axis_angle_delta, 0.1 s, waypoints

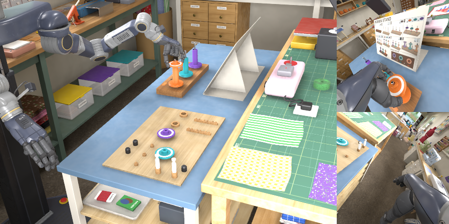R 457 -257 173, 0 0 -100, 100 0 0, 96, tips 15 -12 123, 21 106 124, 4 106 125, -13 107 122, -28 104 102. L 404 591 148, 23 -10 -97, -40 -92 -1, 44, tips 14 -6 124, 15 -85 125, 6 -45 62, -10 -43 56, -22 -42 51. Base. Camera 1282 -827 808, -48 73 -48, 85 53 -5

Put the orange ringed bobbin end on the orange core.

right position: 0.0 0.0 0.0; rotation: 0.62 -0.78 -0.05 0.1
left position: 0.0 0.0 -0.1; rotation: -0.69 -0.36 0.63 0.8; gripper: 2.9; thumb: 0.2 -1.8 -0.1; index: 0.2 1.9 -0.2; middle: 0.0 0.0 0.0; ring: 0.0 0.1 0.1; little: 0.1 0.0 0.0
base: 0.0 -0.1 0.0
